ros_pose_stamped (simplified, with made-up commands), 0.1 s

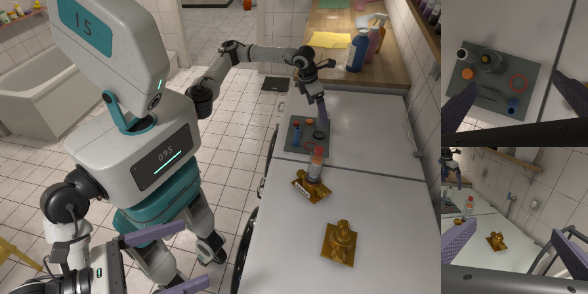R 381 -156 1226, 47 87 -17, 88 -44 20, 128. L 319 631 1030, 24 25 -94, 71 -70 0, 128. Base. Camera 602 -267 1702, -50 53 -69, 78 62 -10
right_pose: {position: {x: 0.3813, y: -0.1560, z: 1.2263}, orientation: {x: -0.613, y: -0.455, z: -0.586, w: 0.273}}
right_gripper: {position: 0.1280}
left_pose: {position: {x: 0.3192, y: 0.6312, z: 1.0297}, orientation: {x: -0.908, y: -0.380, z: -0.160, w: 0.068}}
left_gripper: {position: 0.1280}
base: {forward: 0.0000, left: 0.0000, turn_left: 0.000}

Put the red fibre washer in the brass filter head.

right_pose: {position: {x: 0.3813, y: -0.1558, z: 1.2263}, orientation: {x: -0.613, y: -0.455, z: -0.586, w: 0.273}}
left_pose: {position: {x: 0.3191, y: 0.6313, z: 0.9987}, orientation: {x: -0.908, y: -0.380, z: -0.160, w: 0.068}}
